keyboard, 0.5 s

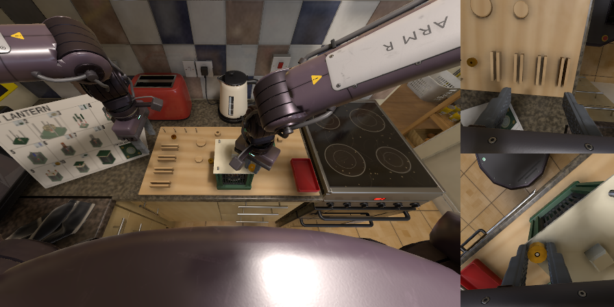R 71 437 228, 0 100 0, -82 0 57, 23. L -271 404 308, 0 100 0, 0 0 -100, 66. Base. Head 0 57. Camera 628, 0 84 54, 100 0 0

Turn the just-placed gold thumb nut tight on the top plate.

R> e5 x11
